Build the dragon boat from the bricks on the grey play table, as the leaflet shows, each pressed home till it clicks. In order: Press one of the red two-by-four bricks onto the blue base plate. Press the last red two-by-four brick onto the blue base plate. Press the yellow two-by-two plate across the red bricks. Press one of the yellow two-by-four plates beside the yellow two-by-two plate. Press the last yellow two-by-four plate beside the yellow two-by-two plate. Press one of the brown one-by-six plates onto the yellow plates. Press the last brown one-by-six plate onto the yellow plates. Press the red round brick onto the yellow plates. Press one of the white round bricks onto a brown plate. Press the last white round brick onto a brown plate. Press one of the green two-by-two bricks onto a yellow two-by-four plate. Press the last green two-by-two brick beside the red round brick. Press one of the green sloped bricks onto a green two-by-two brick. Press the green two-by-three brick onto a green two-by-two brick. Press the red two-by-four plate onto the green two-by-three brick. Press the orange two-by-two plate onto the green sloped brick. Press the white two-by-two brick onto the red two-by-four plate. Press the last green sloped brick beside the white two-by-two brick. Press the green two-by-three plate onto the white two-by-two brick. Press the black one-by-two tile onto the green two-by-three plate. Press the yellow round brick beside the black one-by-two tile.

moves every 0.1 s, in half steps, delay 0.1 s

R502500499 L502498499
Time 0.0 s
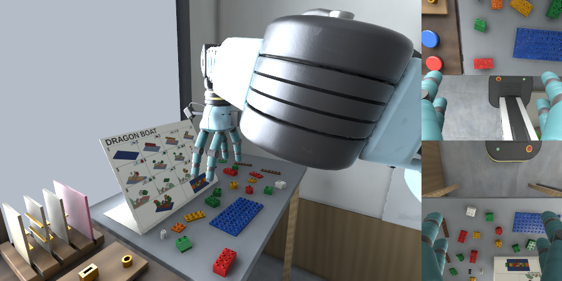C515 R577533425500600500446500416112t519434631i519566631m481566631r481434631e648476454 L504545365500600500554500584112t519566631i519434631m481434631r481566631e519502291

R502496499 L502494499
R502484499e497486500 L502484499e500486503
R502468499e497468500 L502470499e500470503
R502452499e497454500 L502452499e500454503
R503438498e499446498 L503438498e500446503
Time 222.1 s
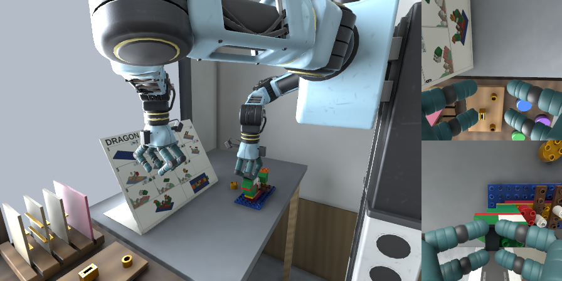C515 R531580418500600499553501585005t519490610i519511610m481511609r481490609e558510486 L466558380500600500585500447028t519522609i519478609m481478609r481522609e484482308

R446498418
R451498425
R453498431
R458498439
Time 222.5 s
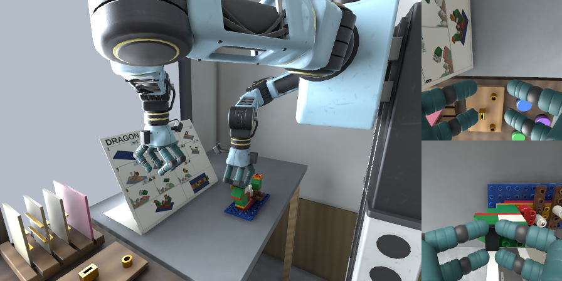C515 R520580402500600499553501585005t519490610i519511610m481511609r481490609e549511472 L466558380500600500585500447028t519522609i519478609m481478609r481522609e484482308

R463498445
R470498455
R474498464
R481498474
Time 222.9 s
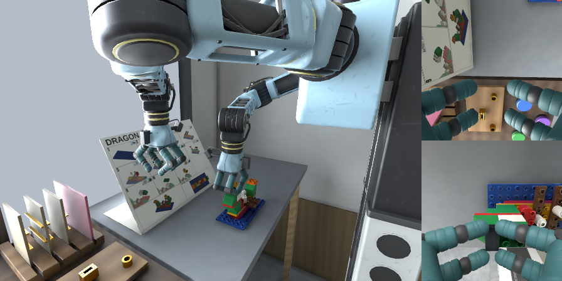C515 R513580391500600499553501585005t519490610i519511610m481511609r481490609e545512461 L466558380500600500585500447028t519522609i519478609m481478609r481522609e484482308

R490500483
R496500491
R498502494502500499500
R500502497
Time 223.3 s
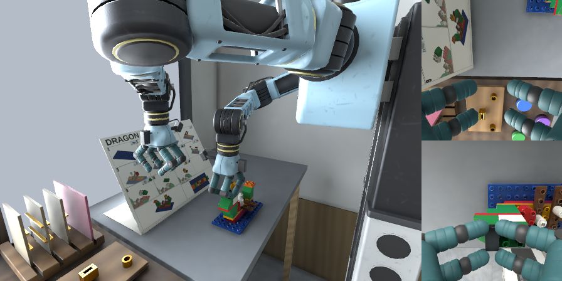C515 R511580388499600499553501585005t519490610i519511610m481511609r481490609e544512456 L466558380500600500585500447028t519522609i519478609m481478609r481522609e484482308

R502502499
R502502499
hold
hold
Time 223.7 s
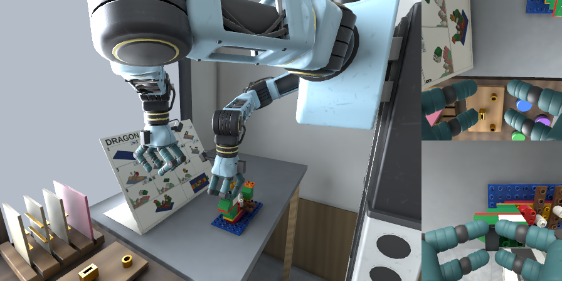C515 R510580387500600500553500585005t519490610i519511610m481511609r481490609e544512455 L466558380500600500585500447028t519522609i519478609m481478609r481522609e484482308

hold
Rt500505496i500490492
hold
R504498502
L503498498
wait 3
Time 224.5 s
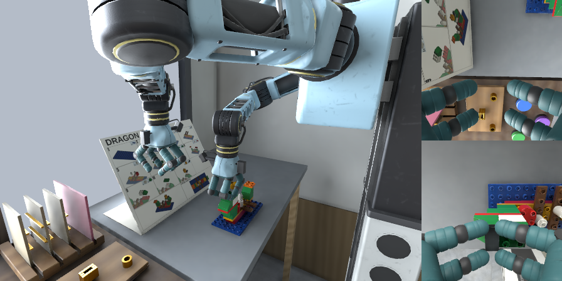C515 R510580387500600499553500585005t519490610i519511610m481511609r481490609e544512455 L466558379500600500585500447028t519522609i519478609m481478609r481522609e484482308

Rt500504498i500492495m500493495r500506496
Rt500501499i500497498m500497498r500502498
Rt500499500i500501500m500501500r500499500
Rt500496500i500504500m500504500r500497500
Rt500494500i500506500m500506500r500494500
Rt500490500i500510500m500510500r500490500
hold
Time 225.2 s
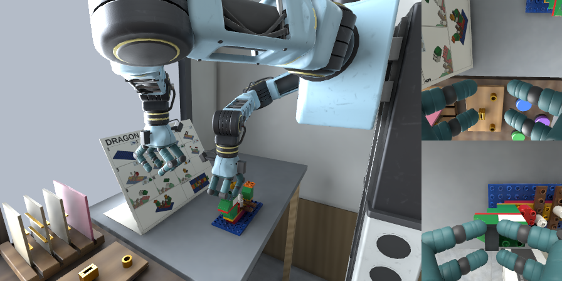C515 R510580387500600500553500585011t519486610i519514610m481514609r481487609e544512455 L467558379500600500585500447028t519522609i519478609m481478609r481522609e484482308

Rm500505500
hold
hold
hold
R501496502
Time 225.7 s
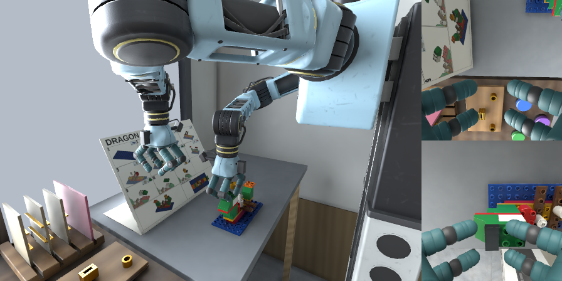C515 R510580387500600500553500585027t519479610i519522610m481521609r481479609e544512455 L467558379500600500585500447028t519522609i519478609m481478609r481522609e484482308

R501492502
R503484500
R505478504
R508474514500496500500
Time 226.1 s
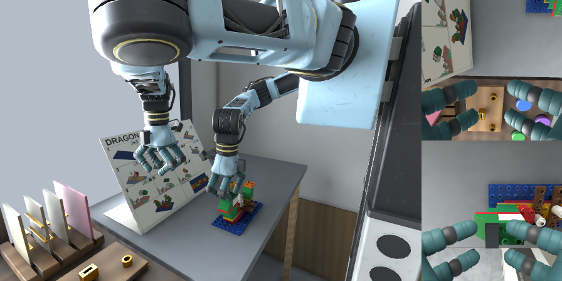C515 R510579387500600499553501585027t519479610i519522610m481521609r481479609e544511455 L466558379500600500585500447028t519522609i519478609m481478609r481522609e484482308

R512476533502492499500
R520492569502482499500
R530512604500474500500
R537528631500466500500
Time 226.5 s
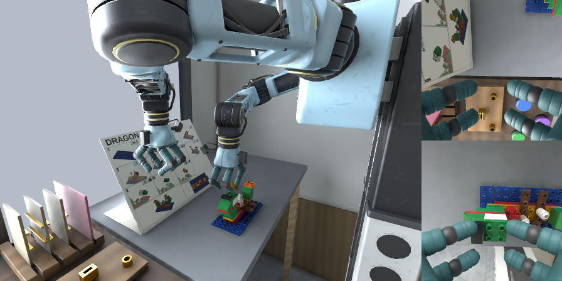C515 R512576394500600500548500588027t519479610i519522610m481521609r481479609e544509461 L466558379500600500585500447028t519522609i519478609m481478609r481522609e484482308

R542534644500462500500
R545534648502460499500
R544536651502460499500
R544536651502460499500
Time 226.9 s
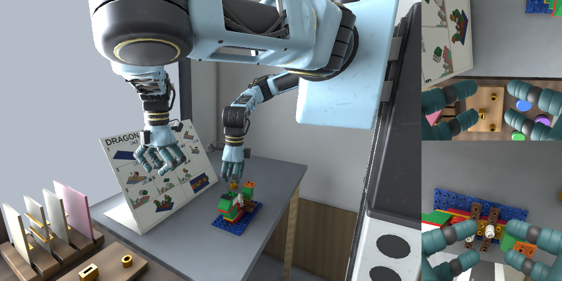C515 R518581418499600500528501596027t519479610i519522610m481521609r481479609e553508481 L467558379500600500585500447028t519522609i519478609m481478609r481522609e484483308

R544538651502462499500
R543542642502464499500
R539548630502466499500
R529554592502476499500
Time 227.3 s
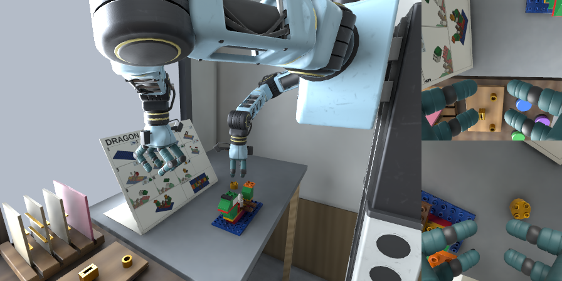C515 R525588443499600500506500600027t519479610i519522610m481521609r481479609e568504497 L467558379500600500585500447028t519522609i519478609m481478609r481522609e484483308

R519554553502486499500
R508538521
R503520508
hold
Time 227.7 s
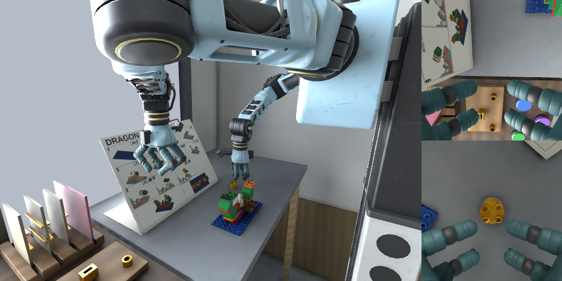C515 R528596452500600500497500600027t519479610i519522610m481521609r481479609e574505501 L467558379500600500585500447028t519522609i519478609m481478609r481522609e484483308

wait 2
R502504499t500496501i500504501m500505501r500495501
R502510499t500493503i500507503m500507503r500493503
R502514499m500507503
R502514499
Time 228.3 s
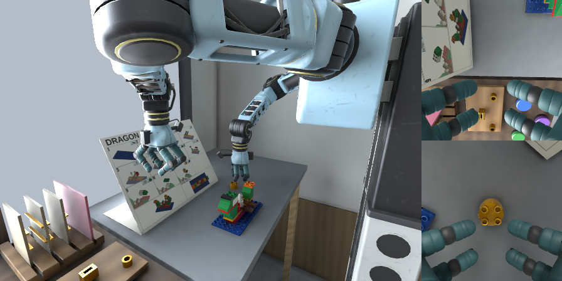C515 R528598452500600501497499600033t519475611i519524611m481524610r481476610e574506501 L467558379500600500585500447028t519522609i519478609m481478609r481522609e484483308

R502514499
R501514502498498501500
R501516502
R501516502
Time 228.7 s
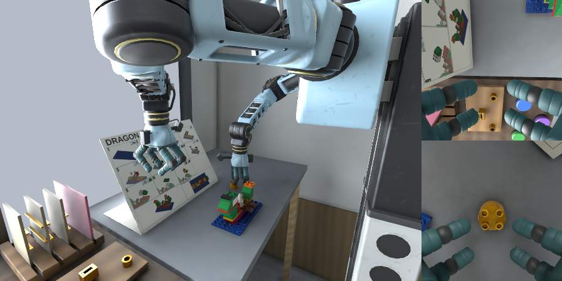C515 R528600452500600500497500600040t519472613i519528613m481528612r481472612e574507500 L467558379500600500585500447028t519522609i519478609m481478609r481522609e484483308

R503524500
R503528500
R503522500
R502512499
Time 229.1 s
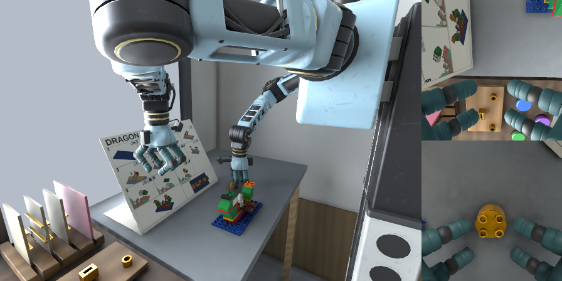C515 R528604452500600500496500600040t519472613i519528613m481528612r481472612e574509499 L467558379500600500585500447028t519522609i519478609m481478609r481522609e484483308

hold
hold
hold
Rt500503497i500497497m500497497r500503497
Rt500509497i500491497m500491497r500509497
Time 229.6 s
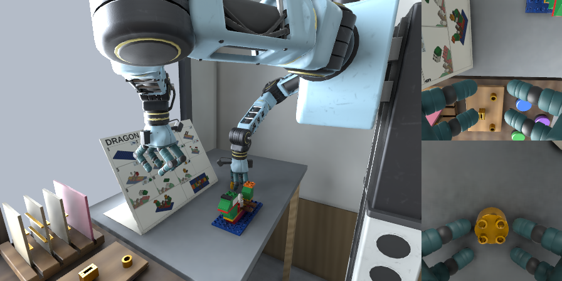C515 R528606452500600500496500600040t519472613i519528613m481528612r481472612e573510498 L467558379500600500585500447028t519522609i519478609m481478609r481522609e484483308

Rt500509497i500491497m500491497r500509497
Rt500504499i500497499m500497499r500503499
Rt500502497i500495496m500495496r500505496
Rt500507494i500487491m500489492r500511492
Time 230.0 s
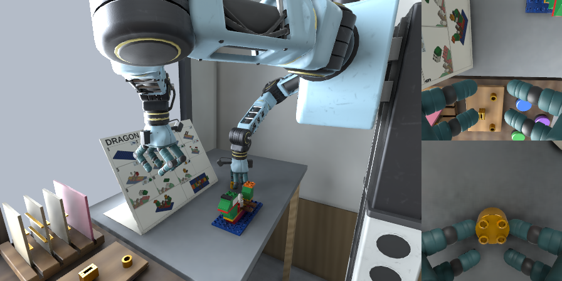C515 R528606452500600500496500600029t519478610i519523611m481521610r481479609e573510498 L467558379500600500585500447028t519522609i519478609m481478609r481522609e484483308

R503498500t500511491i500481485m500484487r500516487
R503494500i500482487m500487490r500513490
R503488500t500513493i500481487m500491495r500509495
R502472499t500512494i500482489m500496499r500504499
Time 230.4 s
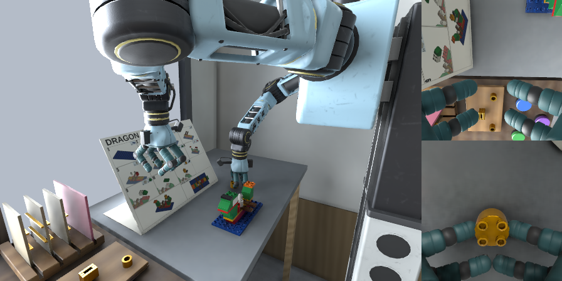C515 R528605452500600500496500600025t519480607i519521608m481508601r481493601e574510498 L467558379500600500585500447028t519522609i519478609m481478609r481522609e484483308

R501454494500498500500t500511495i500484490m500500501r500500501
R498424480500490500500t500509496i500485492m500502503r500498503
R492402459500480500500t500508496i500486492m500503502r500497502
R486402426500462500500t500507496i500488493m500503502r500497502
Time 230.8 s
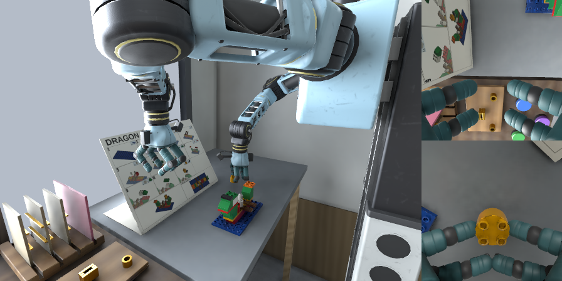C515 R527596450499600500493500600025t519480608i519522609m481508603r481493602e574507500 L467558379500600500585500447028t519522609i519478609m481478609r481522609e484483308

R481416395502448499500t500506497i500489494m500503502r500497502
R474434371502436499500m500503502r500497502
R473448359500430500500
R472454355500428500500
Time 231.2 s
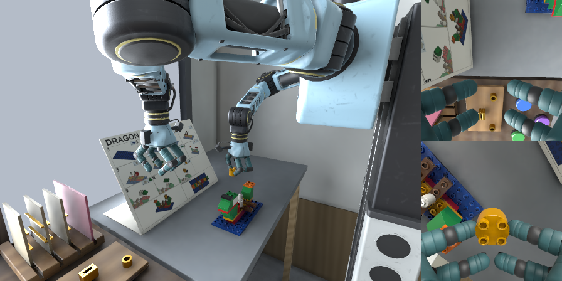C515 R524583433500600501464499593026t519480608i519522609m481511605r481490604e564502495 L467558379500600500585500447028t519522609i519478609m481478609r481522609e484483308

R475458355499428498500
R474458358500430500500t500507497i500488494m500499499r500501499
R477462369498434501500
R481476395498448501500
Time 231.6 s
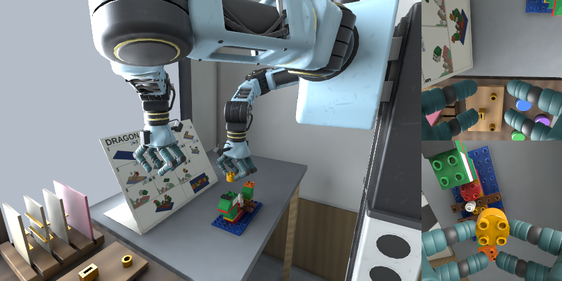C515 R519576409500600501429499570026t519480608i519522609m481511605r481489605e549500478 L466558379500600500585500447028t519522609i519478609m481478609r481522609e484483308

R487492428498464501500
R494500460498480501500
hold
R502500496
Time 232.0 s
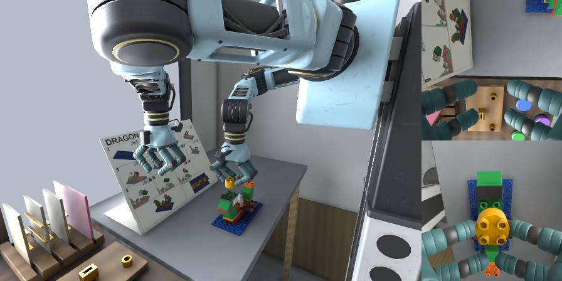C515 R516574397500600501416500554026t519480609i519522609m481511604r481490604e543500466 L466558379500600500585500447028t519522609i519478609m481478609r481522609e484482308

hold
Ri500489494m500501501r500499501
hold
R503506500500498500500
R503518500500496500500
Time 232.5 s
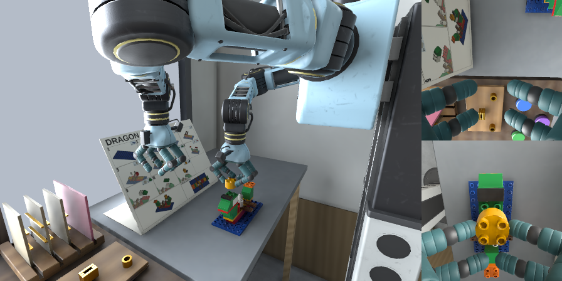C515 R516574396500600500416500554026t519480609i519522609m481511605r481489605e543500466 L467558379500600500585500447028t519522609i519478609m481478609r481522609e484483308

R504526499500494500500
R504528499
R503520500
R502514499
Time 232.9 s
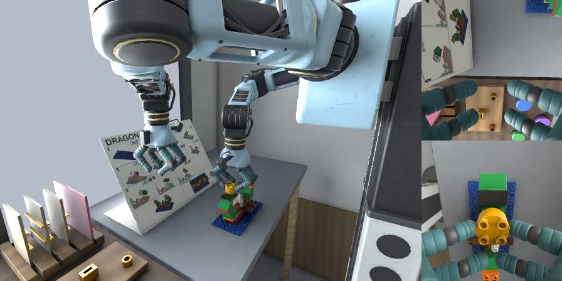C515 R516578396500600500414500551026t519480609i519522609m481511605r481489605e543502465 L467558379500600500585500447028t519522609i519478609m481478609r481522609e484483308

hold
R502504499
R501506502
R501510502
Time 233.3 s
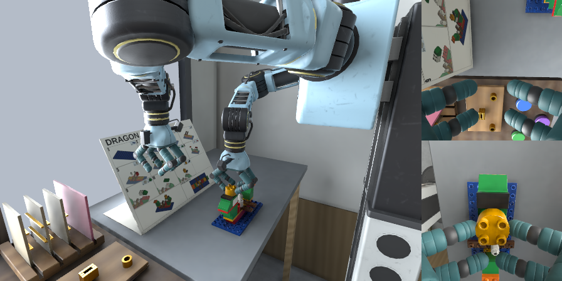C515 R516580396500600500414500551026t519480609i519522609m481511605r481489605e543503464 L467558379500600500585500447028t519522609i519478609m481478609r481522609e484482308

R503514500
R503518500
hold
R501512502
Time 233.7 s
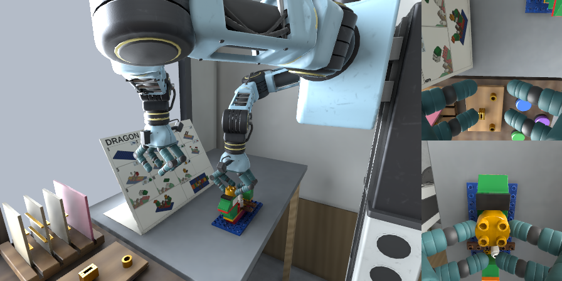C515 R516581396499600500414500551025t519480608i519522608m481511605r481489605e543503464 L467557379500600500585500447028t519522609i519478609m481478609r481522609e484482308

R501508502i500488494m500499499r500501499
R502500503
R502496503m500498499r500502499
Rt500507497i500487494
hold
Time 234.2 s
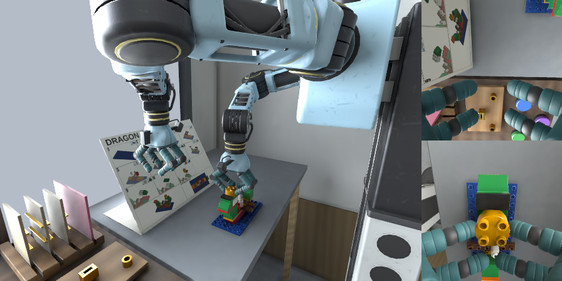C515 R516581396499600500414500551026t519480608i519522608m481511604r481489604e543503464 L467558379500600500585500447028t519522609i519478609m481478609r481522609e484483308

R503500500i500488494
Rm500501500r500499500
hold
Rt500505498i500491496r500499501
Rt500502499i500497499r500501500
Rt500499500i500501500r500499500
Rt500497500i500503500m500502500r500497500
Rt500496501i500503501m500505500r500495500
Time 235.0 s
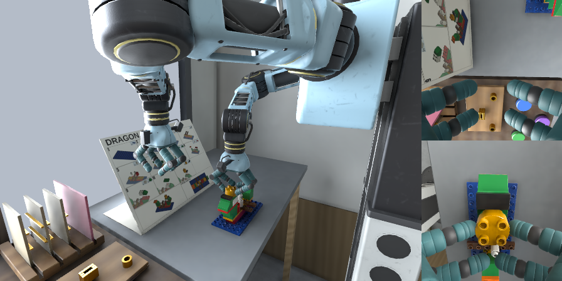C515 R516581396500600500414500551028t519479609i519523609m481511604r481490604e543503464 L467558379500600500585500447028t519522609i519478609m481478609r481522609e484483308

Rt500490507i500511508m500514507r500486507
Rm500514507r500486507
Rt500497502i500503502m500512507r500487507
Ri500498498m500507504
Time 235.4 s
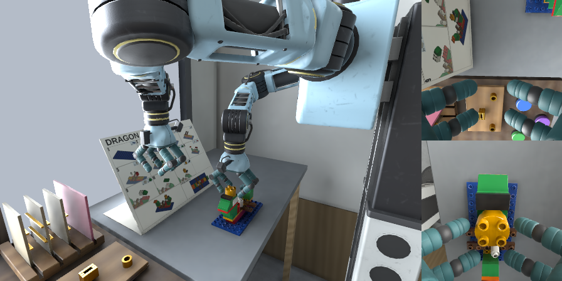C515 R516581396500600500414500551046t519469615i519532616m481522610r481478610e543503464 L466558379500600500585500447028t519522609i519478609m481478609r481522609e484483308

Rm500504502
R503498500r500498501
R503496500
R503492500m500501500
R503484500
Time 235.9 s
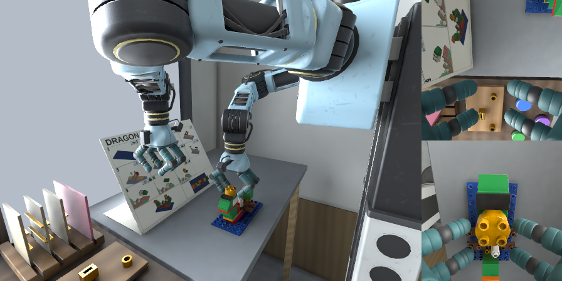C515 R516581396500600500414500551041t519472613i519529613m481527612r481472612e543503464 L467558379500600500585500447028t519522609i519478609m481478609r481522609e484483308

R503476500
R500460497
R497444492
R489418481
